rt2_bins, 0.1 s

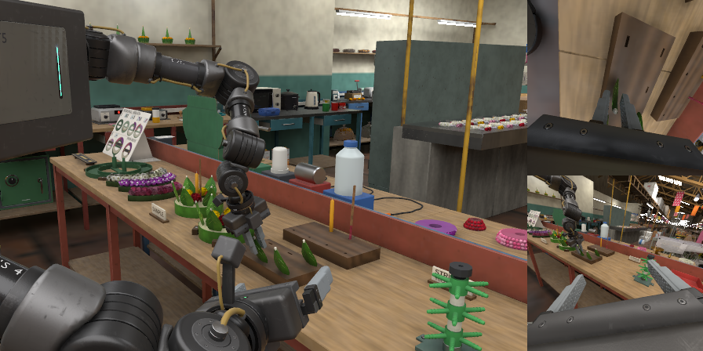R 642 -182 1123, 11 99 -7, 93 -8 35, 110. L 444 396 935, 23 29 -93, 58 72 37, 19. Camera 771 -731 1397, -26 94 -23, 96 27 1

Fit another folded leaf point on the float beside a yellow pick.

0 128 128 128 128 128 128 0 128 128 128 128 127 128 217
